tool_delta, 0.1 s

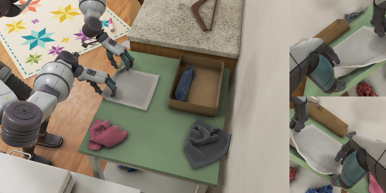R -196 1048 930, 27 96 -6, 94 -27 -22, 44, tips 21 26 153, 30 90 155, 6 90 155. L -129 1046 1110, 22 97 -10, -89 24 39, 54, tips 22 -20 153, 30 -95 154, 6 -95 155. Camera 1079, 0 76 65, 100 1 0

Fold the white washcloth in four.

R500500500t500500500i500500500m500500500 L499496499493499497502t500502500i500498500m500498500
